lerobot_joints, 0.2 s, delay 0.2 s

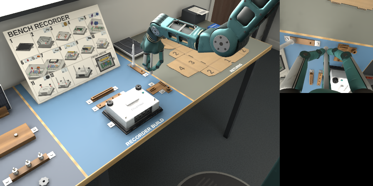R joints -3 16 72 -19 -52 -150, 533 -1 864, 0 0 -100, -94 34 0, 6, tips 0 -12 152, 9 5 152, -9 5 152. Torso joints 824. Base. Camera -103 643 1486, 56 -51 -65, -67 -74 1
{"j1.pos": -3.4, "j2.pos": 15.8, "j3.pos": 72.0, "j4.pos": -19.1, "j5.pos": -51.7, "j6.pos": -149.8, "grip.pos": 4, "thumb_x.pos": 0.0, "thumb_y.pos": -12.2, "thumb_z.pos": 152.2, "index_x.pos": 9.3, "index_y.pos": 5.3, "index_z.pos": 152.4, "middle_x.pos": -8.9, "middle_y.pos": 5.1, "middle_z.pos": 151.9, "t1.pos": 823.9, "forward.pos": 0.0, "left.pos": 0.0, "turn_left.pos": 0.0}

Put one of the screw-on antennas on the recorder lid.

{"j1.pos": -3.5, "j2.pos": 15.5, "j3.pos": 72.6, "j4.pos": -19.0, "j5.pos": -51.9, "j6.pos": -149.9, "grip.pos": 0, "thumb_x.pos": 0.0, "thumb_y.pos": 0.8, "thumb_z.pos": 145.7, "index_x.pos": -7.0, "index_y.pos": -4.2, "index_z.pos": 142.0, "middle_x.pos": 7.2, "middle_y.pos": -4.3, "middle_z.pos": 141.7, "t1.pos": 823.9, "forward.pos": -17.2, "left.pos": 0.0, "turn_left.pos": 0.0}
